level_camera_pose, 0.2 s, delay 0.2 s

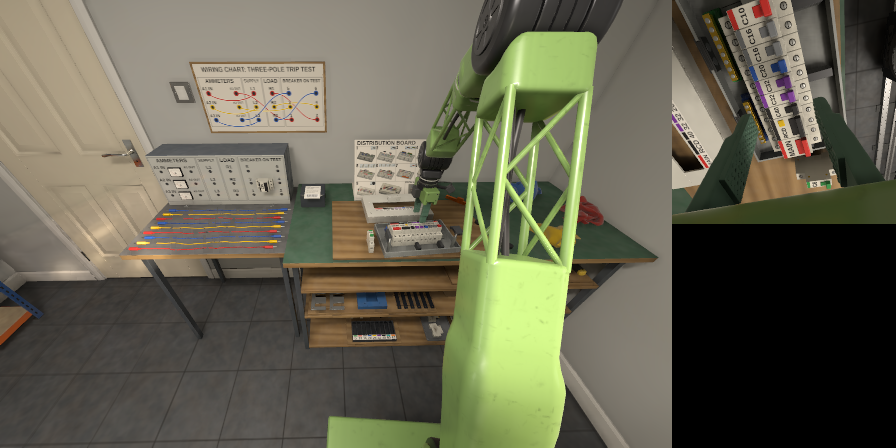R 318 555 748, 1 100 1, 7 0 -100, 55. Base. Head 3 38. Camera 694, 0 62 78, 100 0 0
R579639437501600501507500400055 B500500500 E500500

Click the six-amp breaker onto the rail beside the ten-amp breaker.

R556638433500600500504500400055
